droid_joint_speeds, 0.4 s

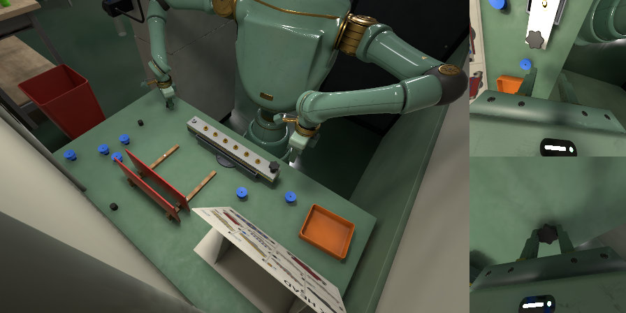R joints 33 86 -66 117 86 -70 -92, 294 -431 874, 0 -1 -100, -53 -84 0, 34. L joints 107 50 -113 120 -116 89 -52, 398 214 1030, 0 0 -100, -100 8 0, 42. Torso joints 398. Base. Camera 910 245 1657, -52 -26 -81, -48 88 2

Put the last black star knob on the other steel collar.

[0.14, -0.05, 0.11, 0.24, 0.16, -0.40, -0.01, 1.00, 0.00, 0.00, 0.00, 0.00, 0.00, 0.00, 0.00, 0.61, 0.000, 0.000, 0.000, 0.000]
